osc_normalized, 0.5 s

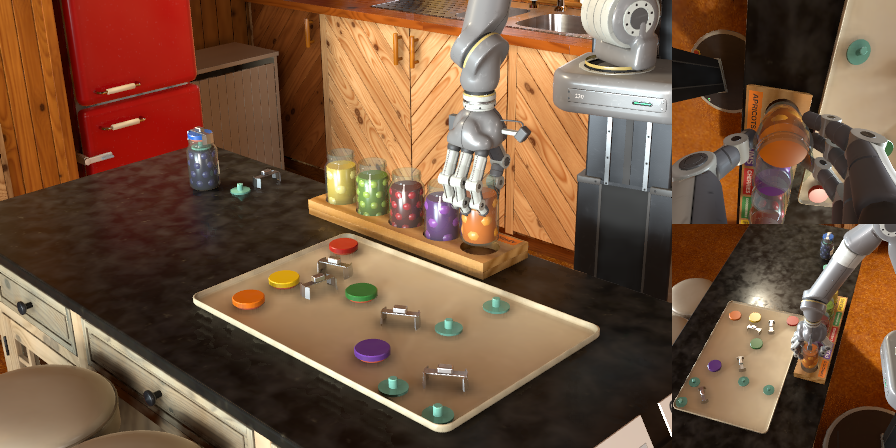R 412 -124 139, 0 1 -100, 99 -12 0, 67, tips 0 -47 175, 30 31 177, 0 43 178, -30 31 177. Base. Camera 1980 683 816, -75 -55 -38, -57 82 -5

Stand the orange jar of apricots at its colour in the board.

[-0.012, -0.001, -0.126, 0.000, 0.000, 0.000, 0.32, 0.000, 0.000, 0.000, 0.000, 0.000, 0.000, 0.000, 0.000, 0.000, 0.000, 0.000, 0.000, 0.000, 0.000, 0.000]
